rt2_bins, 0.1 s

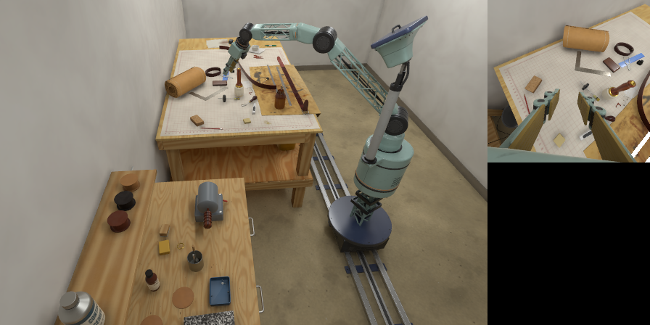R 972 639 1288, 47 18 -87, 38 -93 1, 50. Base. Camera -798 1564 2184, 64 -38 -66, -51 -86 0

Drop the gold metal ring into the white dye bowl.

0 128 128 128 128 128 128 182 106 140 135
